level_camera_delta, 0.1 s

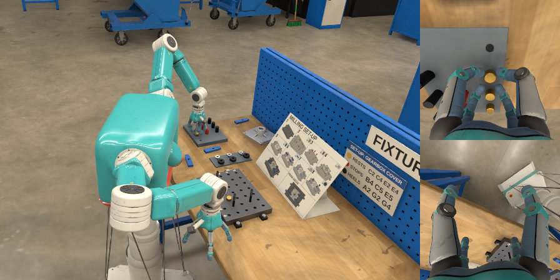R 49 913 865, -1 100 0, -12 0 99, 126, tips 0 -73 123, 72 0 123, 0 72 123, -72 0 123. L -5 1032 1739, 0 100 0, -35 0 -94, 33, tips 0 23 123, 22 0 123, 0 -23 123, -23 0 123. Base. Camera 1079, 3 53 85, 100 -6 0

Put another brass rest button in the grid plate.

Rt500500500i500500500m500500500 L500510500500500500494t500496499i494500498m500506498r506500498 B500500500
